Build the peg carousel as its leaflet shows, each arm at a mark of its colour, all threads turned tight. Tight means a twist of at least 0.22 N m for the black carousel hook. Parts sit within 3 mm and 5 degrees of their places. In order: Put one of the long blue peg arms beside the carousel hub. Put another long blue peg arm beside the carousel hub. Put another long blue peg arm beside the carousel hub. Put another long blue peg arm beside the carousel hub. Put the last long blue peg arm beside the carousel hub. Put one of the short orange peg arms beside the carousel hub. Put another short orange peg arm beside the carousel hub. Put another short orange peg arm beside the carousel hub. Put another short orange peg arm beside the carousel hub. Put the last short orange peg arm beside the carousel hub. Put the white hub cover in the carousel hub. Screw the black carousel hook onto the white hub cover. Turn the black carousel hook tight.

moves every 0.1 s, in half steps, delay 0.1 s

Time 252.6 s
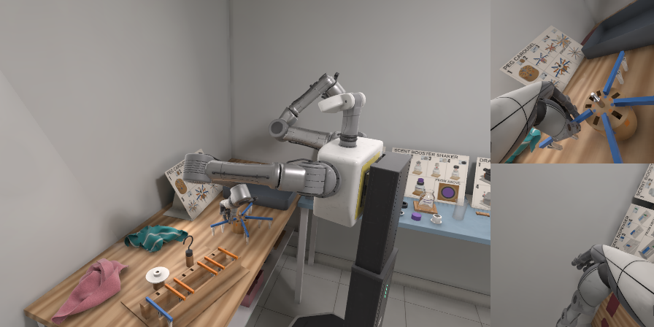C521 R606561699444492582573542554104t509490633i525612635m507613635r489613631e547606638 L479705583491599505552509415004t517460634i526440635m506439635r489453560e459604501

hold
Lt500501500i500499500m500499500
Lt500501500i500499500m500499500
Lt500503500i500497500m500497500
Lt499503500i500496500m500497500
Lm500497500r500502503
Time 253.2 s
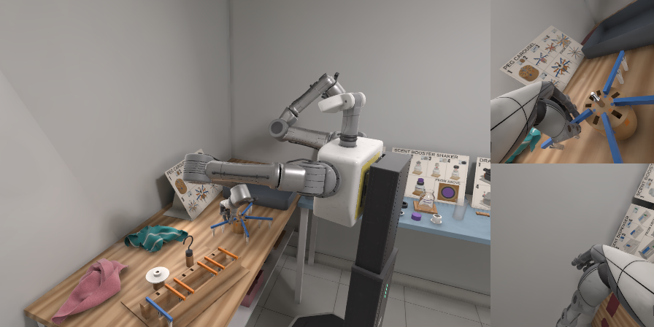C521 R606561699444492582573542554104t509490633i525612635m507613635r489613631e547606638 L479705583491599505552510415010t516463634i526437635m506436635r489453560e459604501

Lr500503507
Lr500503507
Lr500501506
L504498498r500500504
Lr500500503
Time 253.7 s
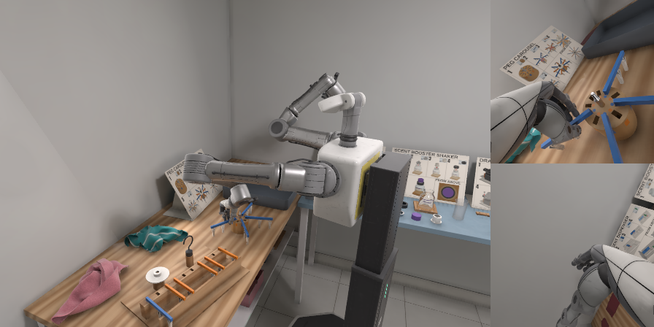C521 R606561699444492582573542554104t509490633i525612635m507613635r489613631e547606638 L479705583491599505552510415015t516465634i526434635m506434635r489457568e459604501

L502496498r500500502
L502482498
L502464496
L499442488500496500500
L492428474500490500500
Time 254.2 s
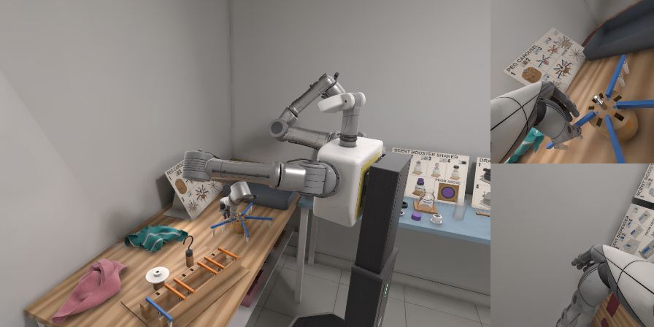C521 R606561699444492582573542554104t509490633i525612635m507613635r489613631e547606638 L480700582490599506552510415015t516465634i526434635m506434635r489456571e459601499

L474442438500474500500
L458468403500460498500e507476419
L448486381500452498500e510486411
L446496375500448498500e514494407
L446502375500448498500e518498407
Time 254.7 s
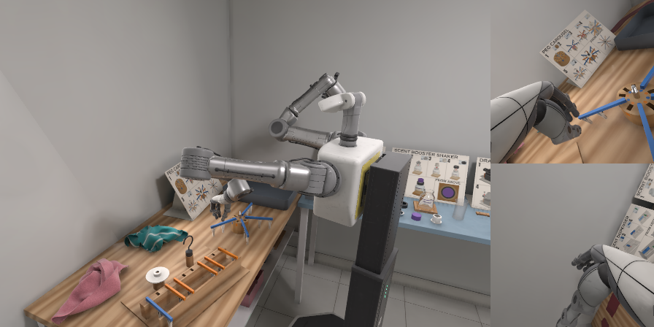C521 R606561699444492582573542554104t509490633i525612635m507613635r489613631e547606638 L470689560490599503576510436015t516465634i526434635m506434635r489456571e461591481

L448502377498448500500e522498412
L448500377498448500500e527492416
L448500375500446500500
L446498373500446500500
L446500375498448498500
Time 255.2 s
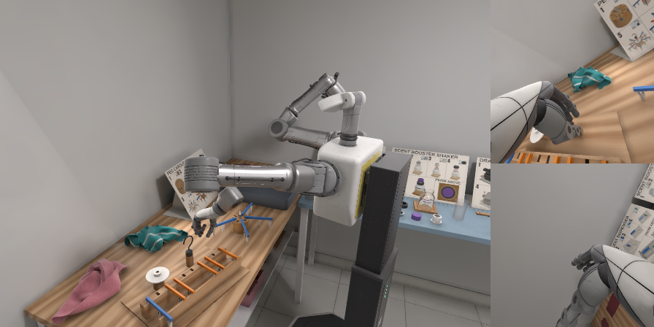C521 R606561699444492582573542554104t509490633i525612635m507613635r489613631e547606638 L455690527491600500597509480015t516465634i526434635m506434635r489456571e468590455

L446500375498448500500
L448500375500448500500
L448498377500448500500
L448498377500446500500
L448498377500448500500
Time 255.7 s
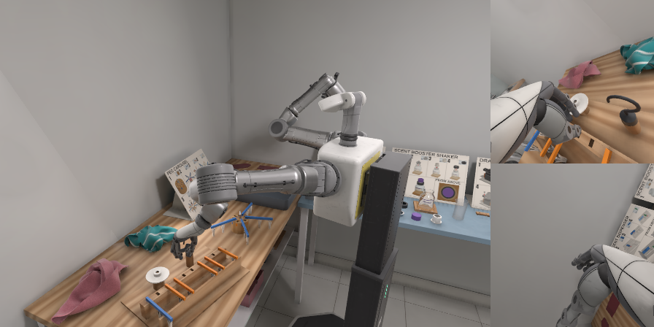C521 R606561698444492582573541554104t509490633i525612635m507613635r489613631e547606637 L440690493493600497596507528015t516465634i526434635m506434635r489456571e480588435

L448498377500448500500
L448498379500448502500
L450500383500450502500
L457512401500458500500
L467524424498468500500e485510513
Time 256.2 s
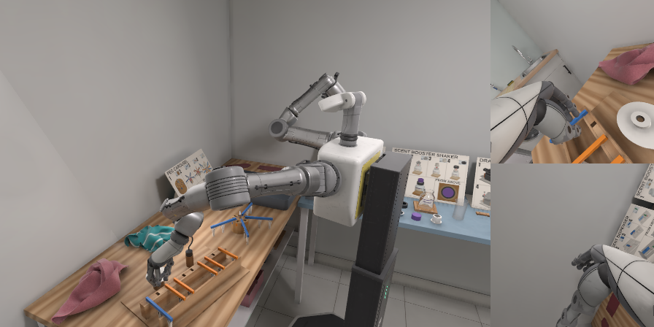C521 R606561698444492582573541554104t509490633i525612635m507613635r489613631e547606638 L425691460495600496572506569015t516465634i526434635m506434635r489456571e488587427

L483532457498482502500e477510522
L495530484
L500518498498498502500
L504504500
L504496500500500500500
